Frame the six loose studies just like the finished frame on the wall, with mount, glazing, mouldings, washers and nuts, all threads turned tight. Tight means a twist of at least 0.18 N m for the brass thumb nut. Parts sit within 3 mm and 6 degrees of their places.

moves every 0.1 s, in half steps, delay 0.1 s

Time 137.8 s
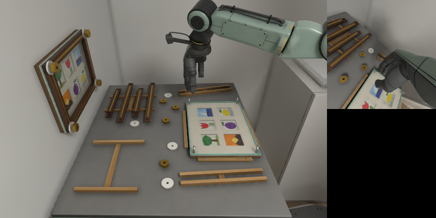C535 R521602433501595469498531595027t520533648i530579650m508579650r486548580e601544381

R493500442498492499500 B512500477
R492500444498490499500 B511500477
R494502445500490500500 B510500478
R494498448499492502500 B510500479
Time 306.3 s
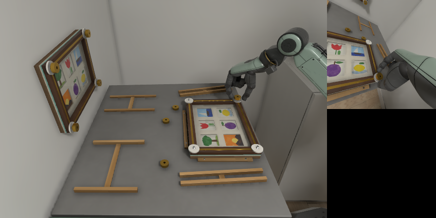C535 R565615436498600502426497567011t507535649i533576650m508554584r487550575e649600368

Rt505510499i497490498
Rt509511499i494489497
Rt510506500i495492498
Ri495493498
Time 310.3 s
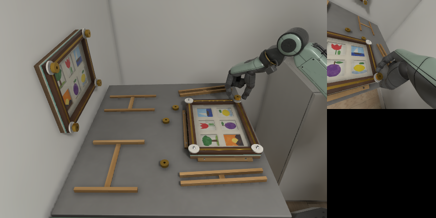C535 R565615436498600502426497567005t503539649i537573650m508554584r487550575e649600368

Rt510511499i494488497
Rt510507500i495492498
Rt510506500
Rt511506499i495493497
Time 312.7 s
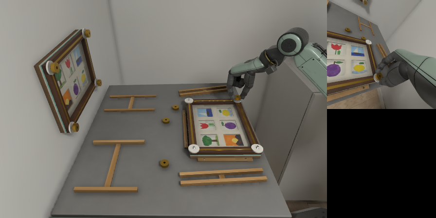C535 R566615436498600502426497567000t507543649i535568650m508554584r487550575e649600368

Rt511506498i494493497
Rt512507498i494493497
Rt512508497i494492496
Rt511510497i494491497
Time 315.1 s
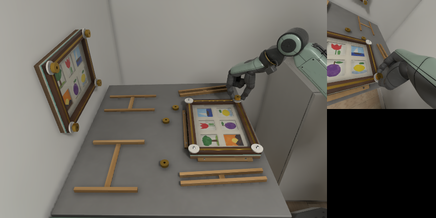C535 R565615436498600502426497567005t510539648i529572650m508554584r487550575e649600368

hold
Rt506498500i498502500
Rt504496500i499505500
Rt503496500i501505500
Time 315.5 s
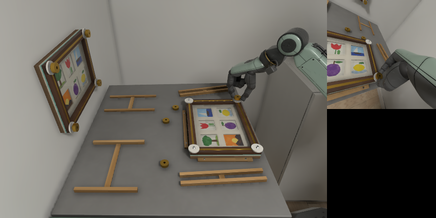C535 R566615436498600502426497567009t516536649i521575650m508554584r487550575e649600368

Rt496499500i506503500
Rt488502500i511498500
Rt485507500i514494500
Rt489509500i510492500
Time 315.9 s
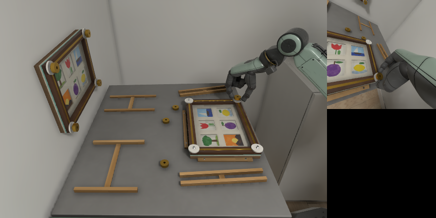C535 R566615436498600502426497567014t513533649i528578650m508554584r487550575e649600368

Rt497509500i503492499
Rt505510499i497490498
Rt509511499i494489497
Rt510507500i495492498
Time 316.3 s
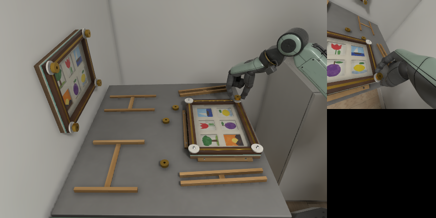C535 R565615436498600502426497567000t504543649i537569650m508554584r487550575e649600368

Ri495493498
Rt510506499i495493497
Rt511506498i495493497
Rt512506498i494493497
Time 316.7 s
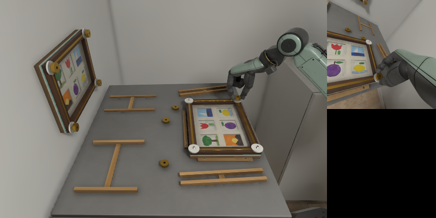C535 R565615436498600502426497567000t506543649i533569650m508554584r487550575e649600368

Rt514506498i494493497
Rt515507498i494493497
Ri495492497
Rt514510498i496491497
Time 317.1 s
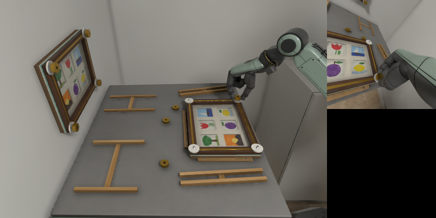C535 R565615436498600502426497567006t511538648i526572650m508554584r487550575e649600368

Rt510510498i498491497
Rt508504498i498497498
Rt507497500i498505500
Rt507495500i499506500
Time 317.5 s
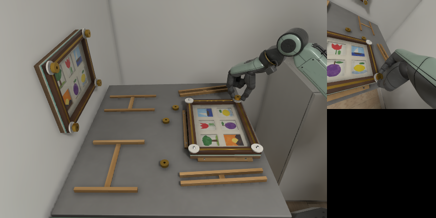C535 R565615436498600502426497567009t514536648i522574650m508554584r487550575e649600368

hold
hold
hold
hold
Rm500500501
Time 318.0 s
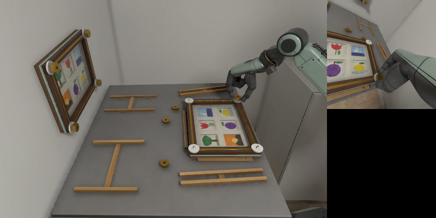C535 R566615436498600502426497567015t520532648i521579650m508554584r487550575e649600368

Ri499501500m500500503r500498503
Rr500498505
Rt500498500i499502500m500500502
R498490499m500500502
R494480498
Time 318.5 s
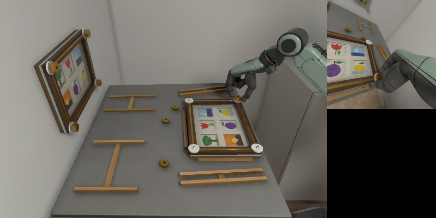C535 R566615436498600502426497567017t520531648i520581650m508554587r487548580e649600368

R471470500500504500500m500499501
R445464499500510500500m500499501
R417472497500514500500m500499501
R399486497500516500500
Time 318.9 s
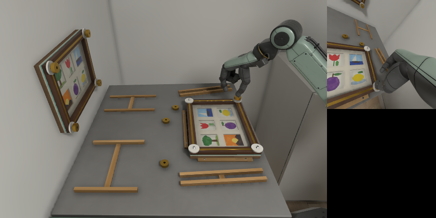C535 R559609436498600502429497570018t519530648i520582650m508553589r487548580e643598372

R390494496500518500500
R387498496500520500500
R387500496500520500500
R390502496501518503500
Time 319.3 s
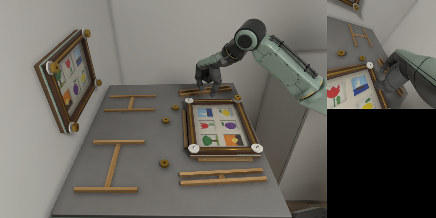C535 R532607436499600501441498581018t519530648i520582650m508553589r487548580e624592378

R395514495501516503500
R406526497502516501500
R429532498502512501500
R455532499501508503500
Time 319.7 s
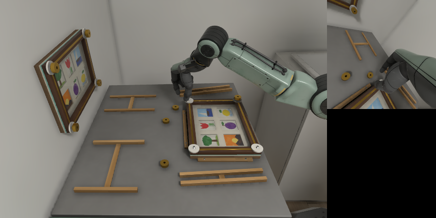C535 R510611435500600502451498587018t519530648i520582650m508553589r487548580e607583380

R481520499
hold
hold
hold
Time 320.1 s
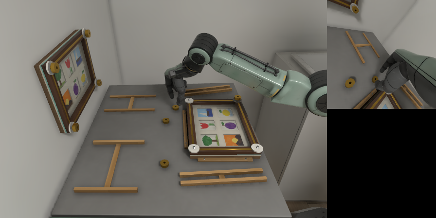C535 R506615435499600502454498589018t519530648i520582650m508553589r487548580e603580380

R499512502
R499524502
R502534501
R502536501
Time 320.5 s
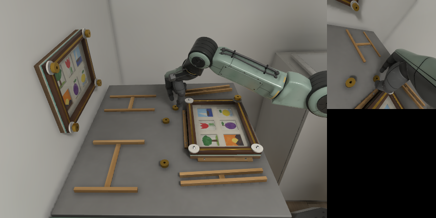C535 R506618435499600502454498589018t519530648i520582650m508553589r487548580e603580380

R502528501
R502516501
R500506500
hold
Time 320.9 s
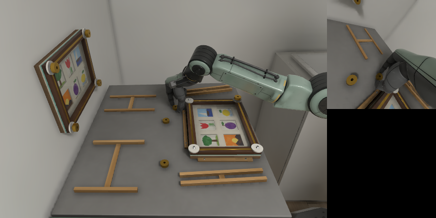C535 R506623435499600502454498589018t519530648i520582650m508553589r487548580e605581379

hold
Rt500502500i500496500
Rt500504500i500495500
Ri500495500
Rt500503500i501494500
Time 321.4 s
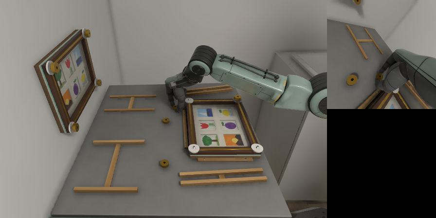C535 R506623435499600502454498589013t520533648i520578650m508552589r487548580e605581379

Rt500503500i501494500
Rt500499500i500498499
Rt500504499i500496498m500500499r500500499
Rt501508498i501493498m500500496r500500496
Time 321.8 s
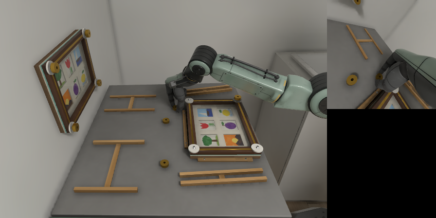C535 R506623435499600502454498589012t519533649i521575650m508553589r487548580e605581379

Rt501511498i501491498
Rm500500496r500500496
Ri502490497m500500496r500500497
Rm500500496r500500497
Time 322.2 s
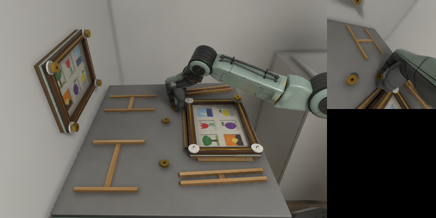C535 R506623435499600502454498589009t520535648i521574650m508553584r487549575e605581379

Rm500500496r500501497
Rm500500496r500501497
hold
R500498500t501510497m500500497r500501497
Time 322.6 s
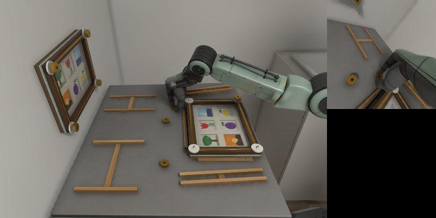C535 R506623435499600502454498589009t520535648i522574650m508553579r487550571e605581379

R500492500
R503476499m500501498r500501498
R506456502
R523448506r500501499
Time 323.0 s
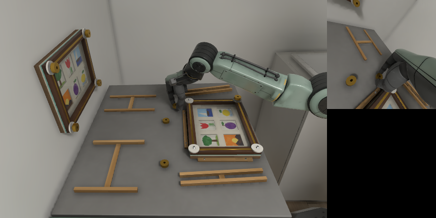C535 R507621435498600502454498589009t520535648i522574650m508553577r486551569e604581379

R545448511
R556464514
R552484513
R536500507
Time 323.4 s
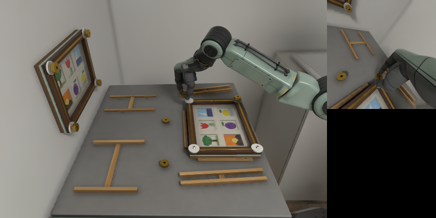C535 R516610437498600502454497589010t520535648i522574650m508554576r486552568e609584380

R515502503
hold
hold
hold
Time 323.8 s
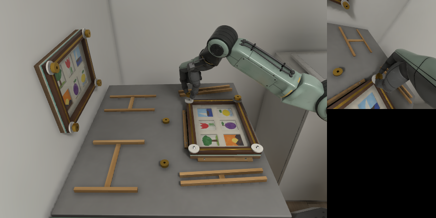C535 R520611438498600502454498589010t520535648i522574650m508554576r486552568e612586380

R499504502
R499510502
R500512500
R502514501
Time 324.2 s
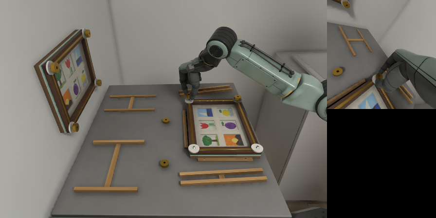C535 R519612438499600502453498588010t520535648i522574650m508554576r486552568e612586380

R502510501
R500506500
hold
hold
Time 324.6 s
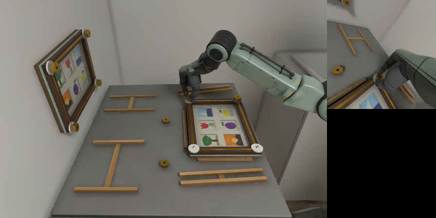C535 R520614438499600502454498589010t520535648i522573650m508554576r486552568e612586379

Rm500500501r500500501
Rt500500499i500501499m500500502r500499502
Rt499495500i500505500m500500503r500499503
Rt495496500i504504500m500500503
Rt489500500i510500500m500500503r500500502
Rt485506500i514495500r500500502
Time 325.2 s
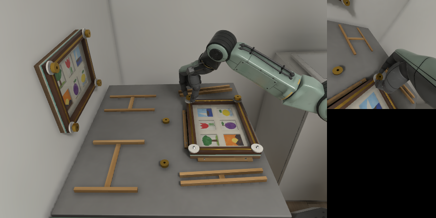C535 R519614438499600502454498589015t519531648i523577650m508554579r486551570e612586379

Rt487508500i513492500m500500502r500500502
Rt495509500i506492500
Rt503510500i498490499m500500502r500500501
Rt508511499i493489497r500500501
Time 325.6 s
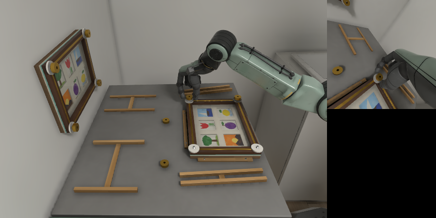C535 R519614438499600502454498589004t503539648i539570650m508554582r486551573e612586379

Rt510507500
Rr500500501
Rt510506499i495494497m500500501
Rt511506498i494494497
